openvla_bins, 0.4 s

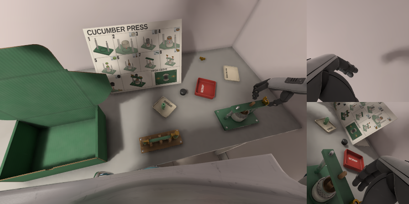R 427 -9 511, 1 52 86, -68 -63 39, 37, tips 9 17 124, 21 69 125, 4 70 125. L -124 -399 198, 5 10 99, -11 99 -10, 96, tips 15 12 123, 21 -106 124, 4 -106 125. Base. Camera 561, 0 -52 -85

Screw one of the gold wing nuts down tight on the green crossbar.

139 131 128 128 128 127 91 132 130 128 128 128 128 128 128 128 128 128 128 128 128 128 255 128 128 128 128 128 128 128 128 128 128 128 128
